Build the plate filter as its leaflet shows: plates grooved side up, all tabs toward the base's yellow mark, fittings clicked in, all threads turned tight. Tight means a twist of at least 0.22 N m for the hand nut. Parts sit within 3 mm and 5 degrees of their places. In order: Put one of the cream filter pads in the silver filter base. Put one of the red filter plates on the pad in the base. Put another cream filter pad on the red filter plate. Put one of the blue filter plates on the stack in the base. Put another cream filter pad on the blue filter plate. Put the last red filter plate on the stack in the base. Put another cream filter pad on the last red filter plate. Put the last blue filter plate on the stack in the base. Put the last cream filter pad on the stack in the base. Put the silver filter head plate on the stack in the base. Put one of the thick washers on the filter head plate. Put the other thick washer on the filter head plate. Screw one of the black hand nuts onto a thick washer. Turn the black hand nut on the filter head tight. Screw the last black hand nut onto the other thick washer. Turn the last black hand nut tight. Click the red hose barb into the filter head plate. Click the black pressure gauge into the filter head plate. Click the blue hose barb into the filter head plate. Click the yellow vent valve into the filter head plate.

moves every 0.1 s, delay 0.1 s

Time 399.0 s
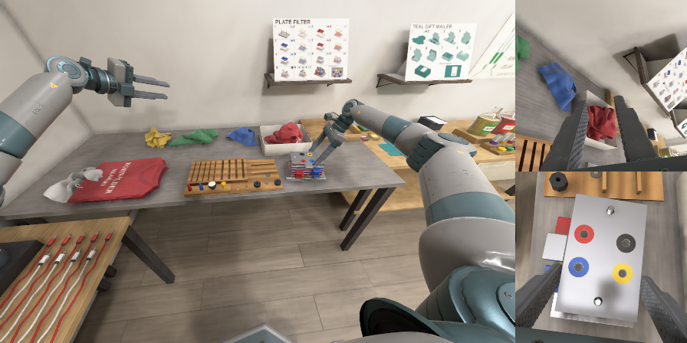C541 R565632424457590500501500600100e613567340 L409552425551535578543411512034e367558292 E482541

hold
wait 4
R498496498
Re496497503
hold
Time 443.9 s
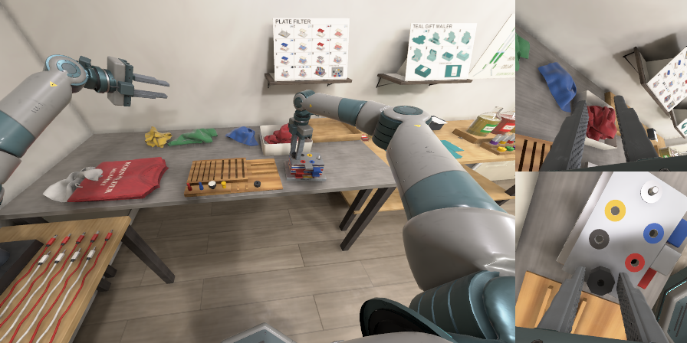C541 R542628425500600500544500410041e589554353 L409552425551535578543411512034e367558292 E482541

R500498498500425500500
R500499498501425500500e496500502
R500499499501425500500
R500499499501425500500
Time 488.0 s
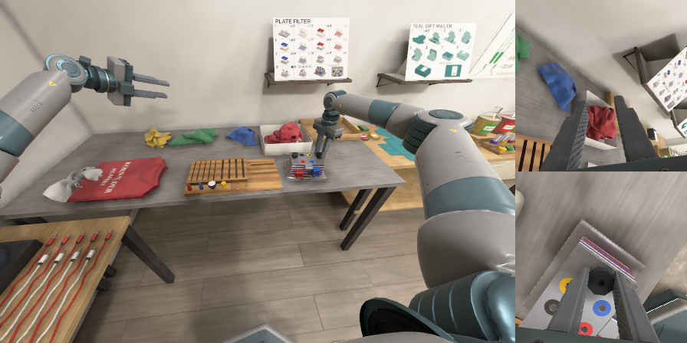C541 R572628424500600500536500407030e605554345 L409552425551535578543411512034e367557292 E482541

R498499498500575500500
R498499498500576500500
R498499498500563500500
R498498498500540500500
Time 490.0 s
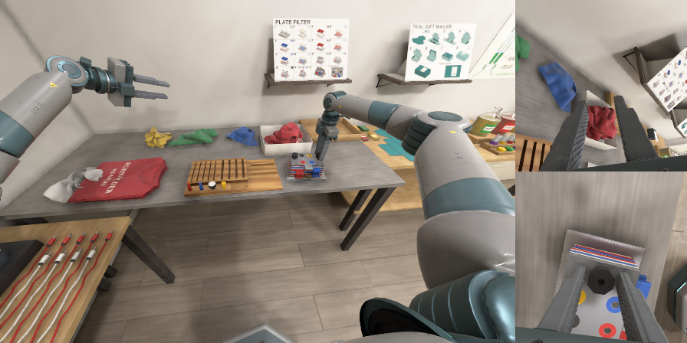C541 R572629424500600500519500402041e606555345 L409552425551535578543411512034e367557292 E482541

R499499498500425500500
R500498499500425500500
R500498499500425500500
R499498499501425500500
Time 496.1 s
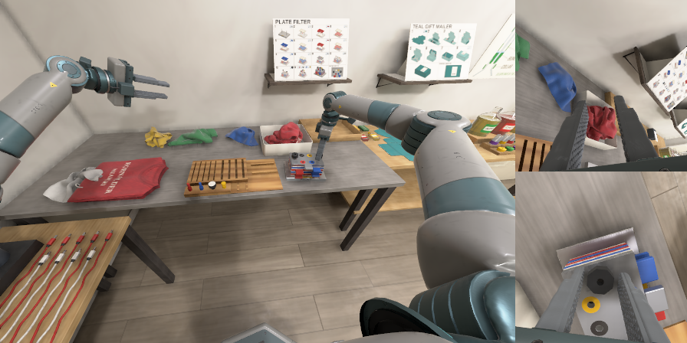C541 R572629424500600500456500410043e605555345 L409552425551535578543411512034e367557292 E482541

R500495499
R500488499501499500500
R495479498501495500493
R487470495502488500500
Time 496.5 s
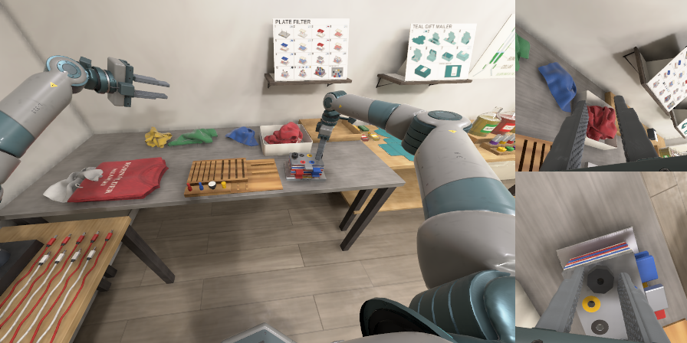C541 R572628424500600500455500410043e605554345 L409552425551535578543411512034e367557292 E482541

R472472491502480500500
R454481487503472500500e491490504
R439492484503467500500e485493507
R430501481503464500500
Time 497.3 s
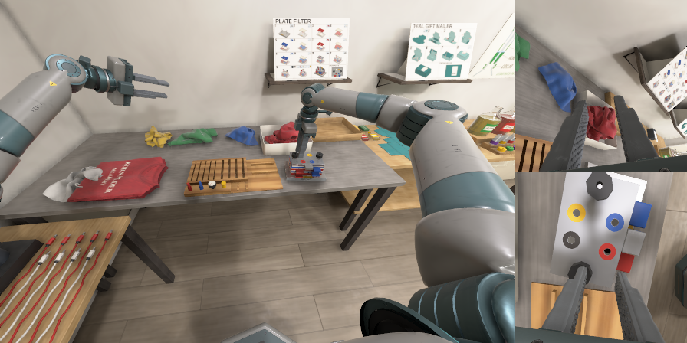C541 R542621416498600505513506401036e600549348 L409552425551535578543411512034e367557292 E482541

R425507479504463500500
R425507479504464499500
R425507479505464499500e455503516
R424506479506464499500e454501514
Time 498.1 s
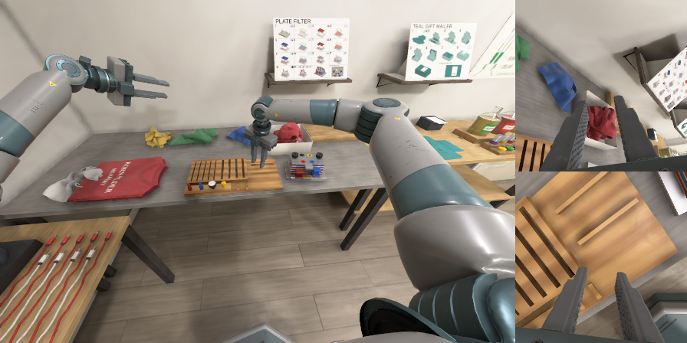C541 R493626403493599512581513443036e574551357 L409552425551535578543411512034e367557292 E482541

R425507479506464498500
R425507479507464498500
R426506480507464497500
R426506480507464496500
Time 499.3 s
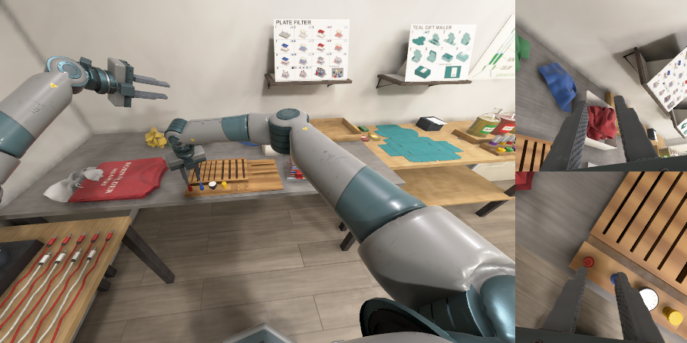C541 R424634384486597520584501554036e516557352 L409553425551535578543411512034e368558292 E482541

hold
hold
hold
hold
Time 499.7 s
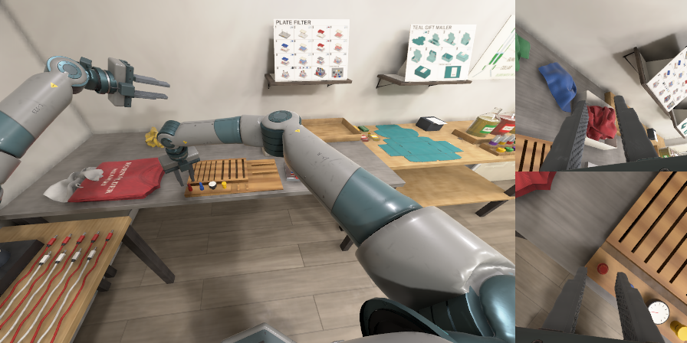C541 R420635383485597521580500560036e513557351 L409553425551535578543411512034e368557292 E482541

hold
hold
R504499500
hold
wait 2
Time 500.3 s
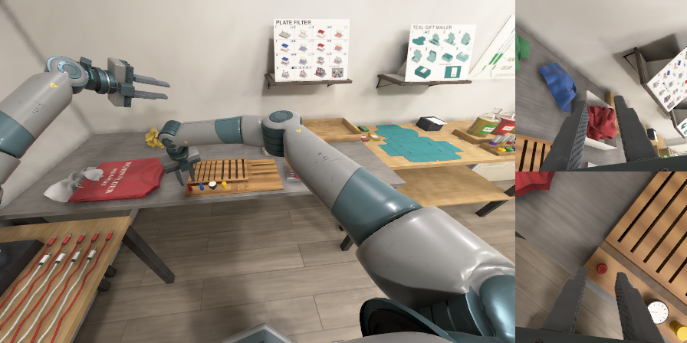C541 R420635384485597521580500560036e513557351 L409553425551535578543411512034e368558292 E482541

hold
R501504500500500500495
R501509501
R500516502
R499520504
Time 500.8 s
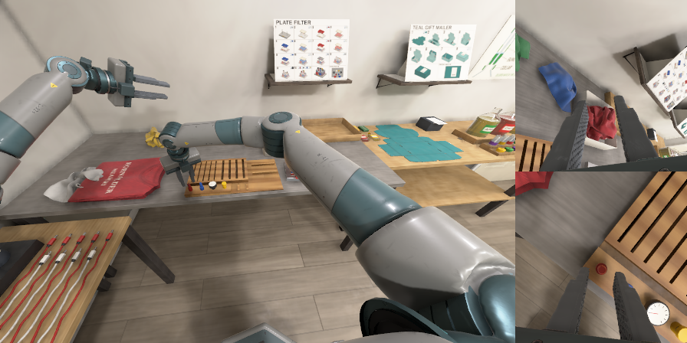C540 R420636384485597521580500560031e513558351 L409553425551535578543411512034e368558292 E482541

R498523504
R498523504
R498520503
R498516503
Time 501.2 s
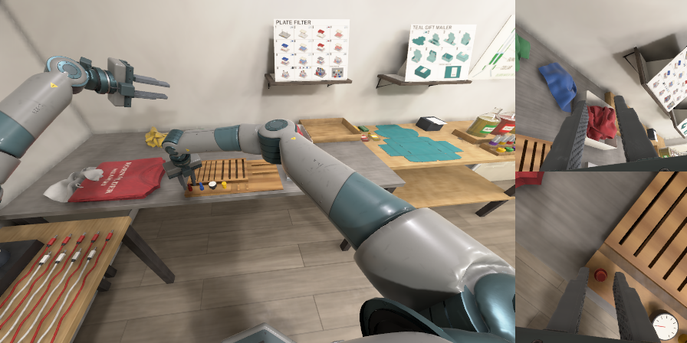C541 R419644385485597520580500560031e511563350 L409553425551535578543411512034e368557292 E482541

R499511502
R500508501500500501492
hold
hold
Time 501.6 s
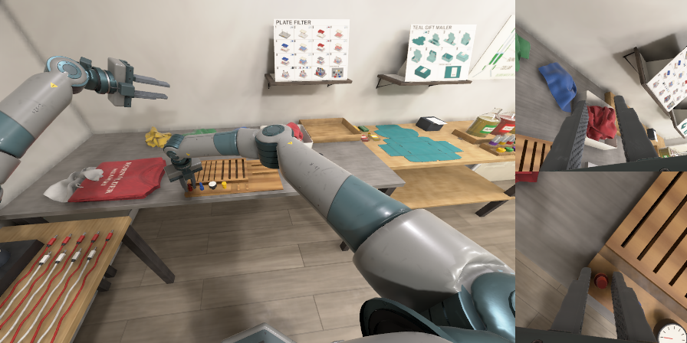C541 R419648386484597520580500560023e510566349 L409553425551535578543411512034e368557292 E482541

hold
R501499499500500500485
hold
hold
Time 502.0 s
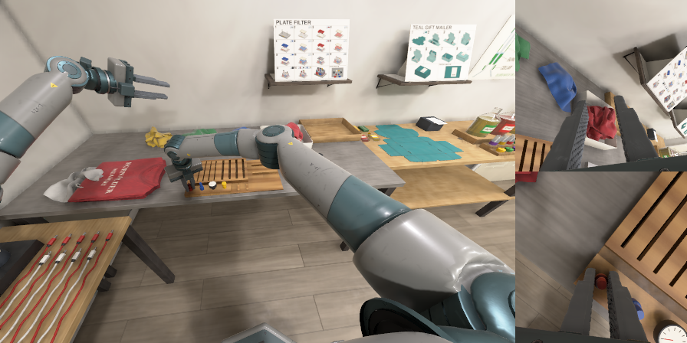C541 R418649386484597520580500560016e510566349 L409553425551535578543411512034e368557292 E482541

hold
R502498499
R502495499
R502490499
R501485499
R501480499
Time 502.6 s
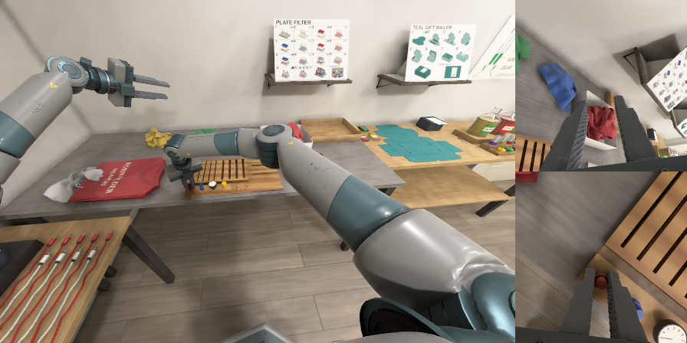C541 R419648386484597520580500560016e510566349 L409553425551535578543411512034e368558292 E482541

R501477499
R504475500500501500500
R513471502
R526468505500502500500
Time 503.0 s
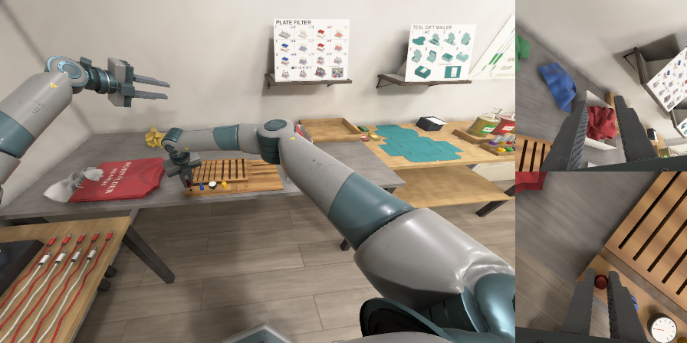C541 R419641386484597520580500560016e511562350 L409553425552535578543411512034e368558292 E482541

R545472509
R561479513500502500500
R572487515500502500500
R576491516499502500500
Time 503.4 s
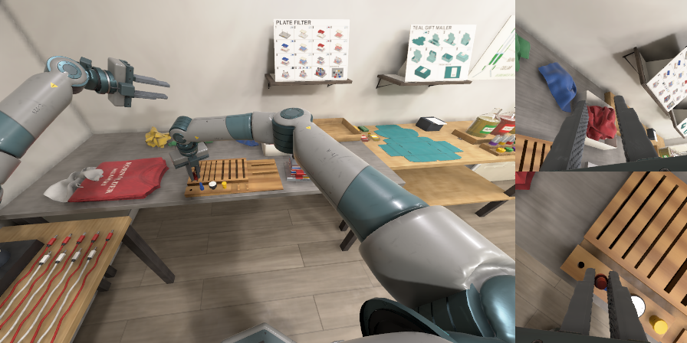C540 R430632389485596521581500558016e523556355 L409553425552535578543411512034e368558292 E482541

R577492516499502500500e567493510
R577493515499502499500e568493505
R577493515500502499500e566494502
R578493516500502499500e567496498
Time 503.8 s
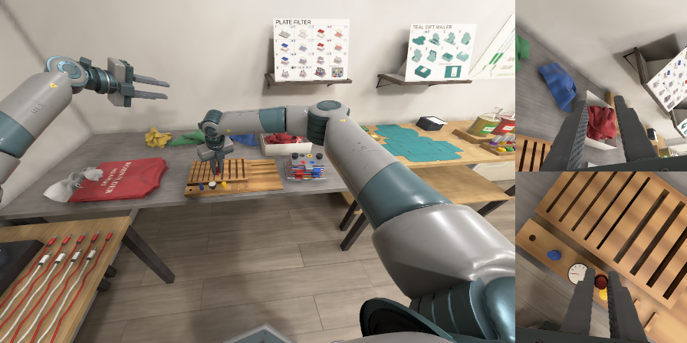C541 R454629395485596522582500557016e546552359 L409552425551535578543411512034e367557292 E482541

R578492516499502500500e563497496
R578493516499502500500e564499492
R577492516499502500500e559498490
R576493516500502499500
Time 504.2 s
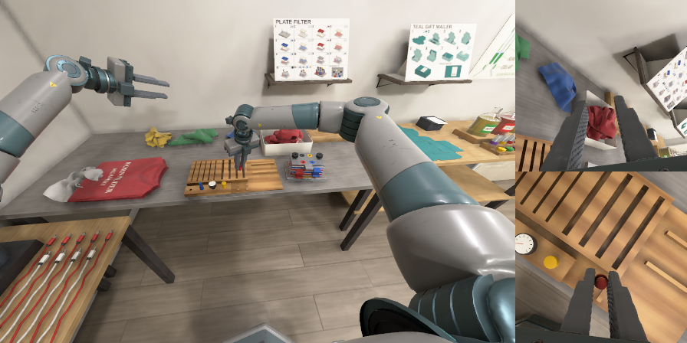C541 R479627401485596522584501555016e569551358 L409552425551535578543411512034e367557292 E482541

R576493516500502499500
R576492516500502499500
R576492516500502500500
R576492516500503500500
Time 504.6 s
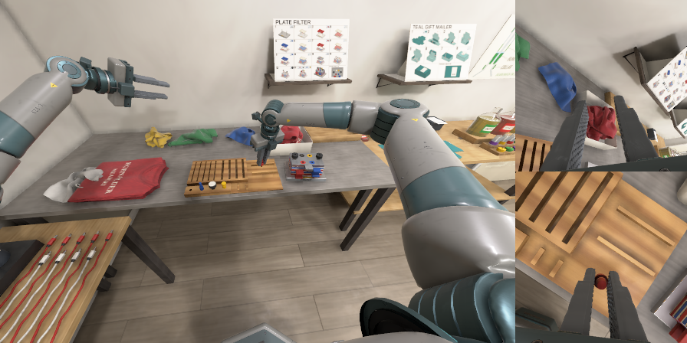C541 R503625406486597522585500553016e588550353 L409552425551535578543411512034e367557292 E482541

R577493515e547500477
R576493515e541498478
R575493515500502499500
R571494515
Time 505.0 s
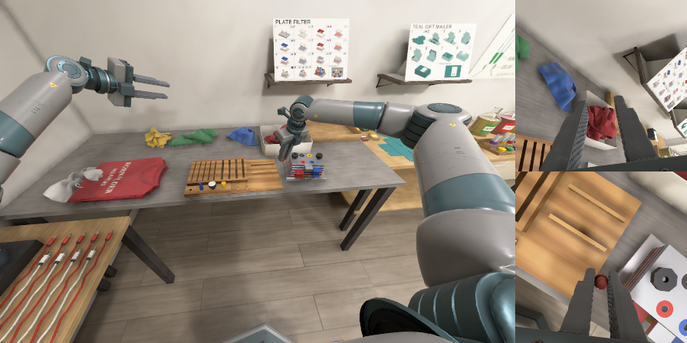C541 R528623412486597522586501551016e605550345 L409552425551535578543411512034e367557292 E482541

R559499512500502499500
R544505509
R525509504
R511509502
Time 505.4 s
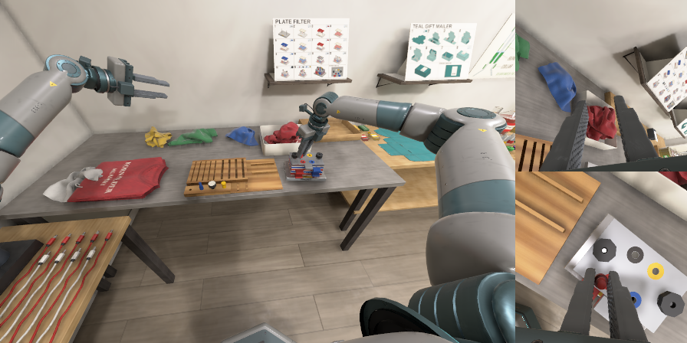C540 R548622417487597522587501549016e615551339 L409552425551535578543411512034e367557292 E482541

R503506500
hold
hold
hold
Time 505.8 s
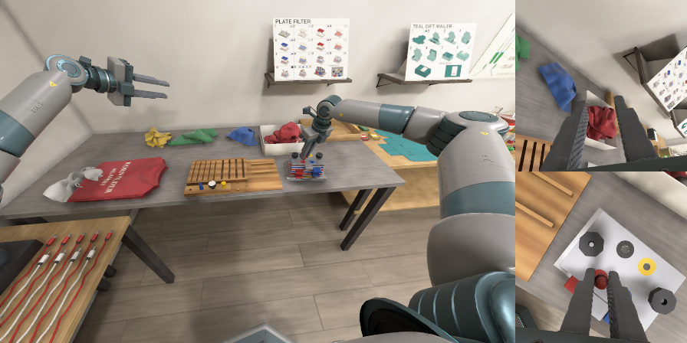C541 R551625418488597522587500549016e616552338 L409552425551535578543411512034e367557292 E482541

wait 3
R498498498
R497498498
hold
hold
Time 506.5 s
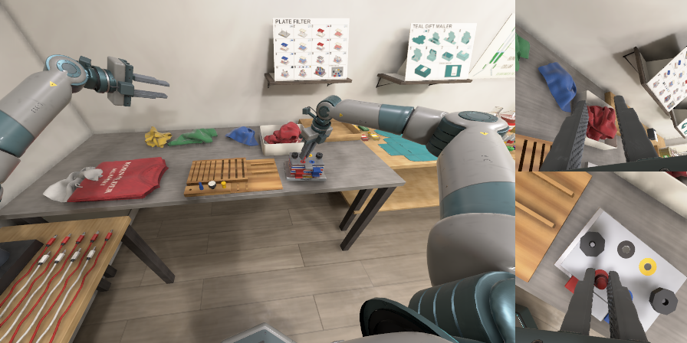C541 R551625418488597522587500549016e616552338 L409552425551535578543411512034e367557292 E482541

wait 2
R500501498501501501500
R501502498
R501504498
R500504499
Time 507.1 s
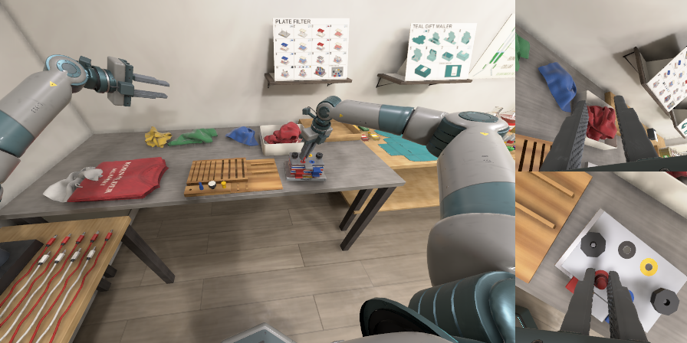C541 R551626418487597523587500549016e616552338 L409552425551535578543411512034e367557292 E482541

R499505499
R499505499
R499505499
R500503498
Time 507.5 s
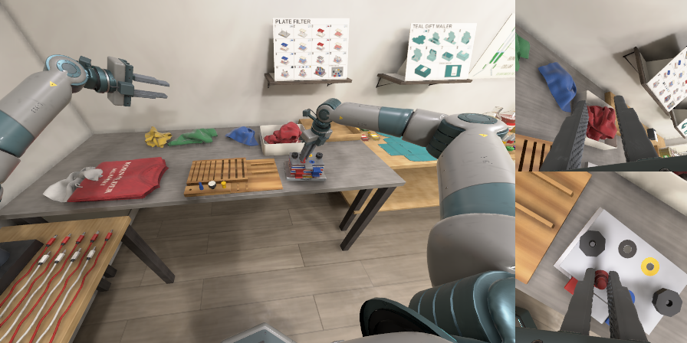C541 R551628418487596523587500548016e616553338 L409552425551535578543411512034e367557292 E482541

hold
R500500498
hold
R499499499
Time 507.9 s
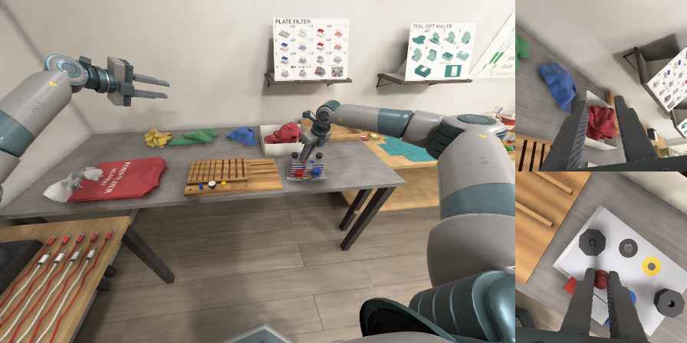C541 R551629417487596523587500548016e616554338 L409552425551535578543411512034e367557292 E482541

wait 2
R499501499
R500503499
R500506499
R500508499
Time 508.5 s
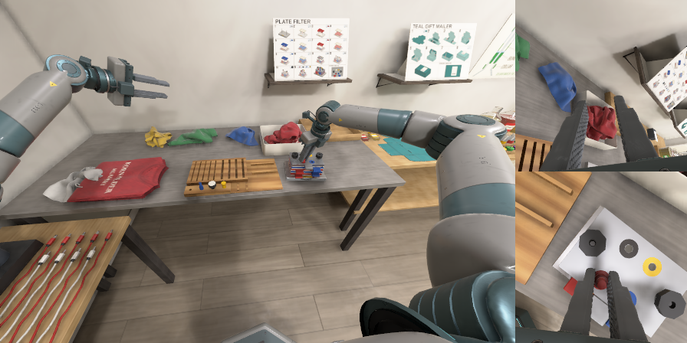C541 R551629418487596523587500548016e616554338 L409552425551535578543411512034e367557292 E482541

R500510498
R500512498
hold
hold
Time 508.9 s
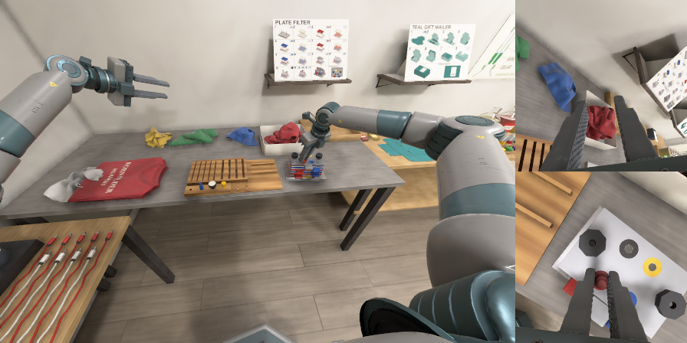C540 R551630418487596524587500548016e616555339 L409552425551535578543411512034e367557293 E482541

R500507498
R500503498
R500498498
R500494498
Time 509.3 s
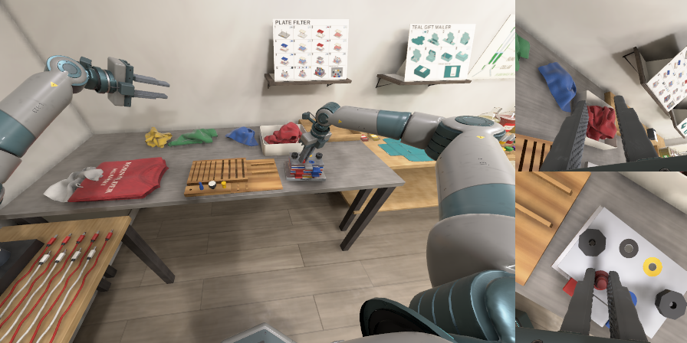C540 R551630418487596524588500548016e616555339 L408552425551535578543411512034e367557293 E482541

hold
hold
hold
hold
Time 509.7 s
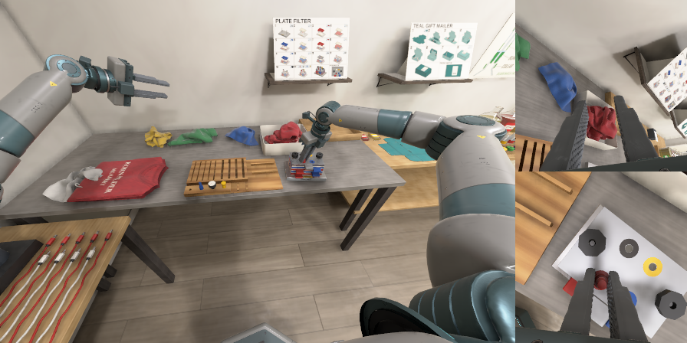C541 R551630417487596523587500548016e616554338 L409552425551535578543411512034e367557292 E482541

hold
R499493499500500500516
hold
hold
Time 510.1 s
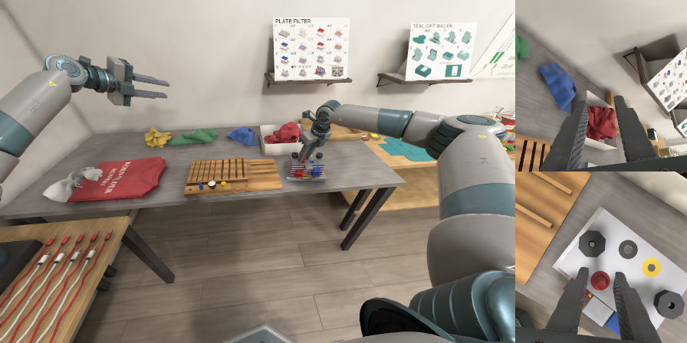C541 R551628418487596523587500548032e616554338 L409552425551535578543411512034e367557292 E482541

R500501498
R500500499
R500493498
R499484498500501500500
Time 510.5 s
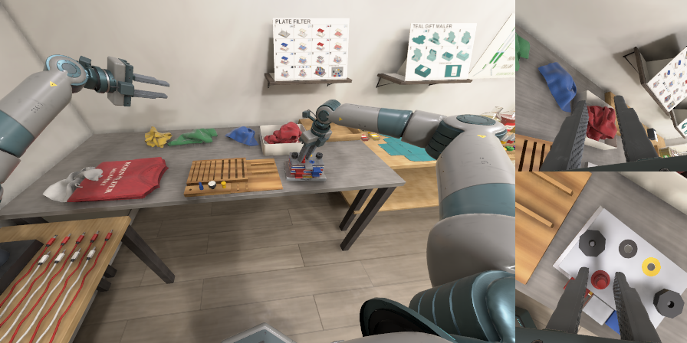C541 R551628418487596523587500548032e616554338 L409552425551535578543411512034e367557292 E482541

R496470497500503500500e495485503
R491461496500506500518e492482505
R476465493499510500500
R461477488499515500500
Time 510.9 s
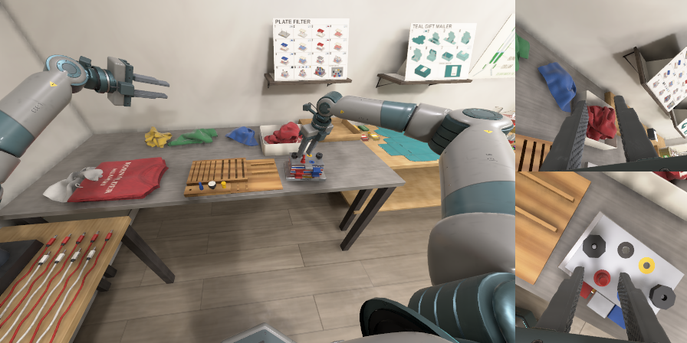C541 R549620417488596523589501545050e616551338 L409552425551535578543411512034e367557292 E482541

R445494485498519499500
R435505482498521499500
R429512480498521499500
R427514479499521500500e442498529
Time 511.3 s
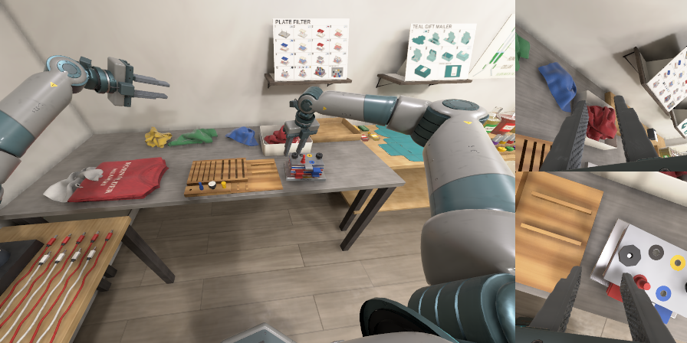C541 R532618413493597523597501526050e607548344 L409552425551535578543411512034e367557292 E482541

R427514479499522500500
R428514479499522500500
R427514479499522500500
R427515479500521500500
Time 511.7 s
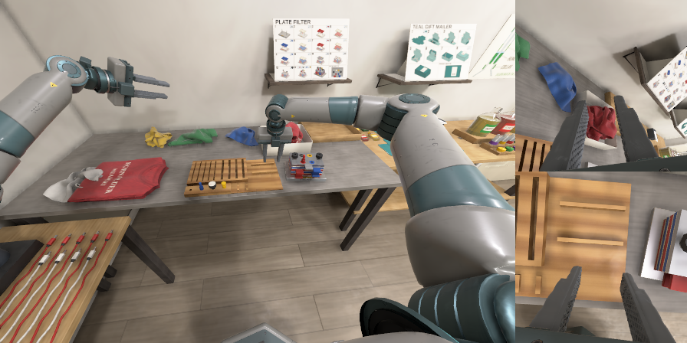C541 R509623406499597523600500501050e589547352 L409552425551535578543411512034e367557292 E482541

R427515479500521500500
R427514479501521500500
R428514479501522499500e420508507
R427515479502522499500e415510503
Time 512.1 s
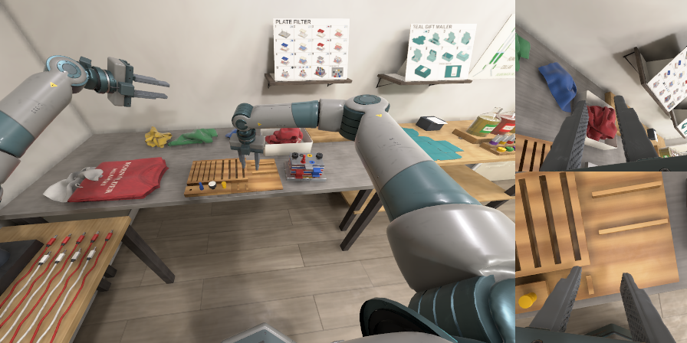C541 R485628399505597522597500477050e566549358 L409552425551535578543411512034e367557292 E482541

R428514479502522499500e414512498
R428514479502521500500e415514493 Le504502504
R430515479502521500500e415516487
R434514481502520500500
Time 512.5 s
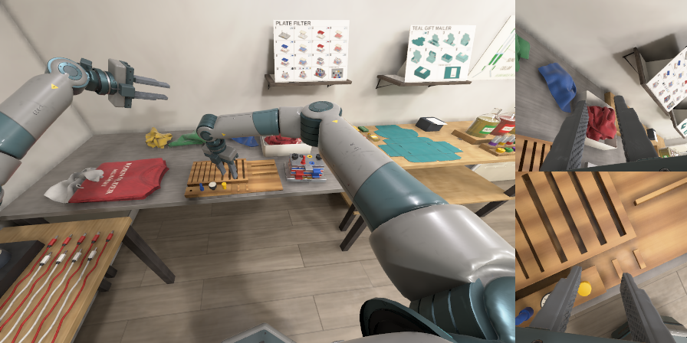C540 R462634393512597521589499454050e539553358 L409553425551535578543411512034e367558292 E482541

R447510484502516500500
R462507488502511500500
R479503493
R491501496501503501500
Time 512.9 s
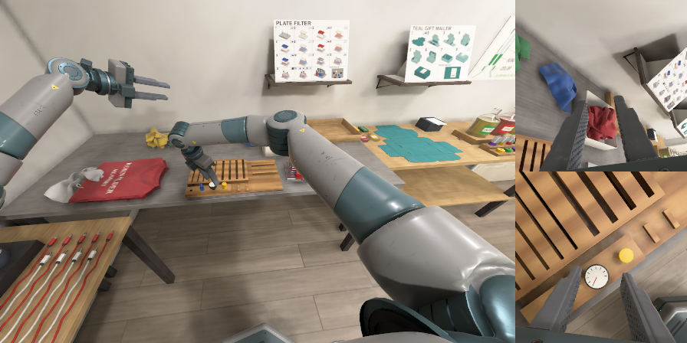C541 R445638388517596520579499439050e517557352 L409553425551535578543411512034e368559292 E482541

hold
hold
hold
hold
hold
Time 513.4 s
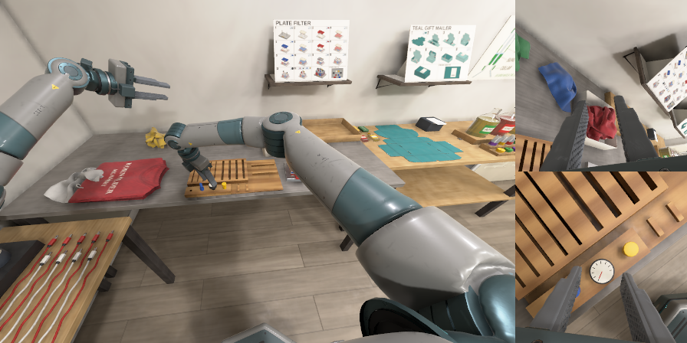C541 R443638387516596521578500438050e514558351 L409553425551535578543411512034e368559292 E482541

R502499500
R503499500
R504499500
hold
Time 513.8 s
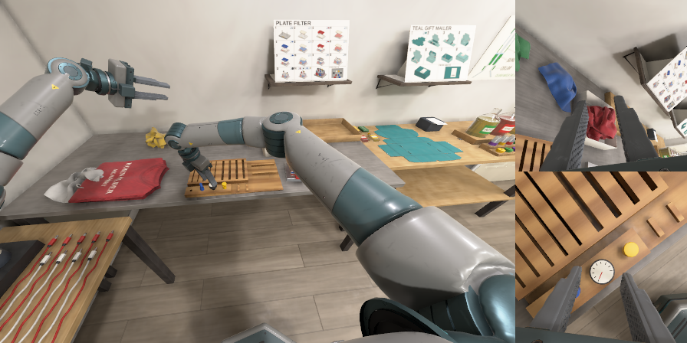C541 R444638388516596521578500438050e514558351 L409553425551535578543411512034e368559292 E482541

hold
hold
R502506500
R503513502500499500500
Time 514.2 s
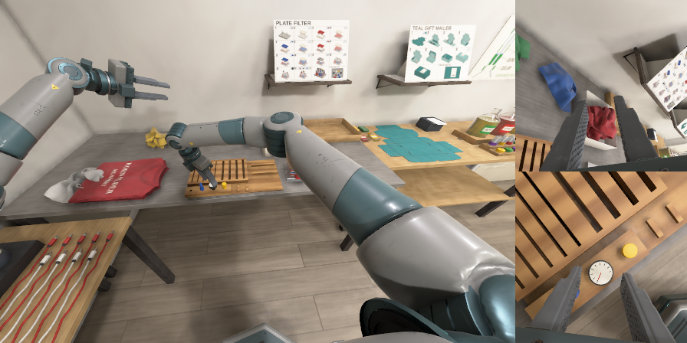C541 R444638388516596521578500438050e515558352 L409553425551535578543411512034e368559292 E482541

R504520503
R505521504
R504517503
R504512502500500500492
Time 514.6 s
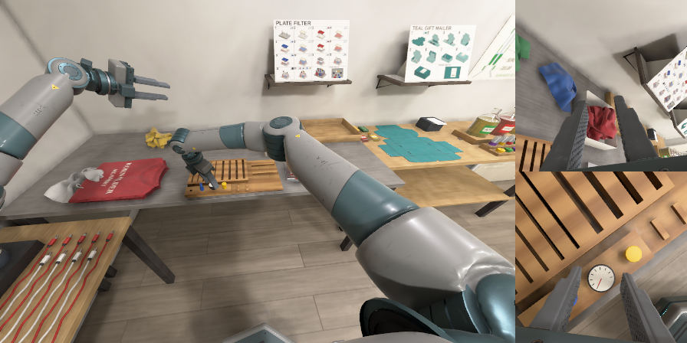C541 R445644389516596521579500438050e515561351 L409553425551535578543411512034e368559292 E482541

hold
hold
R501500499
R501499499500500500483
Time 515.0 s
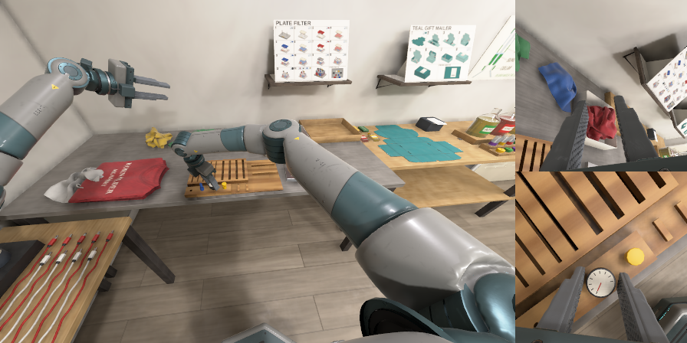C541 R445647390516596521579500438042e515563351 L409553425551535578543411512034e368559292 E482541

hold
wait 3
R501495499
R501491499
R501485499
